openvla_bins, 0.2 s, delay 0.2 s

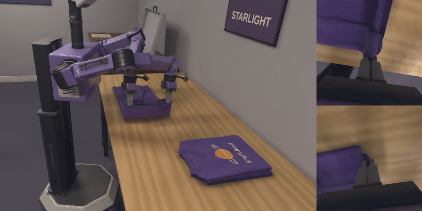R 56 -28 1416, -6 90 43, 27 43 -86, 5. L -153 -15 1359, -7 90 43, 27 44 -86, 7. Base. Camera 1494, 6 -90 -42

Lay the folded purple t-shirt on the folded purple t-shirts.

125 109 135 127 128 128 6 124 109 136 126 128 128 14 128 128 128
